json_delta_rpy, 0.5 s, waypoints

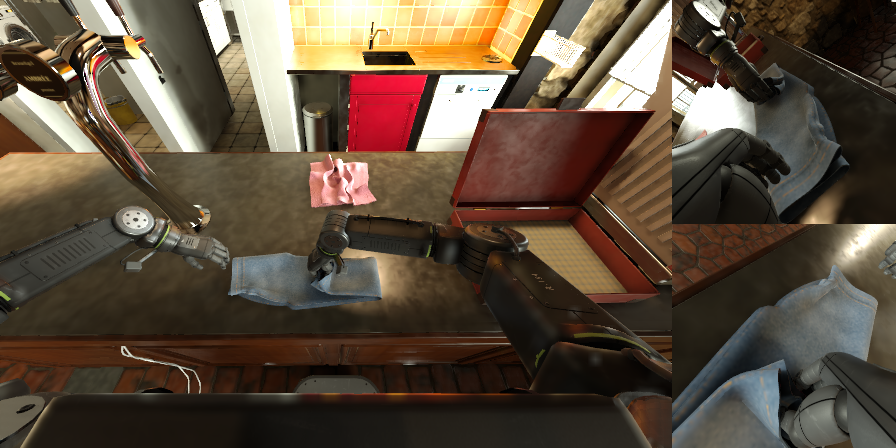R 413 24 36, 1 -37 -93, 0 93 -37, 0, tips 14 47 99, 16 58 105, 2 54 104, -11 52 102, -23 54 92. L 416 342 82, 0 0 -100, -9 100 0, 50, tips 12 -8 104, 18 -70 105, 3 -71 106, -11 -71 102, -23 -73 92. Base. Head 0 52. Camera 129 2 636, 61 0 -79, 0 -100 0

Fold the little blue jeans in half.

{"right": {"position": {"x": -0.7, "y": 9.5, "z": 1.9}, "grip": 0.55, "thumb": {"thumb_x": -1.5, "thumb_y": -36.8, "thumb_z": 5.0}, "index": {"index_x": 1.7, "index_y": 8.5, "index_z": -0.3}, "middle": {"middle_x": 0.9, "middle_y": 11.3, "middle_z": 0.7}, "ring": {"ring_x": 0.0, "ring_y": 14.6, "ring_z": 0.0}, "little": {"little_x": 0.0, "little_y": 12.4, "little_z": 0.0}}, "left": {"position": {"x": 0.1, "y": 0.1, "z": -0.1}, "thumb": {"thumb_x": 0.0, "thumb_y": -0.1, "thumb_z": 0.0}, "index": {"index_x": 0.0, "index_y": -0.1, "index_z": 0.0}, "middle": {"middle_x": 0.0, "middle_y": -0.1, "middle_z": 0.0}, "ring": {"ring_x": 0.0, "ring_y": 0.2, "ring_z": 0.0}, "little": {"little_x": 0.3, "little_y": 0.0, "little_z": -0.1}}, "base": {"forward": 0.1, "left": 0.0, "turn_left": 0.0}}
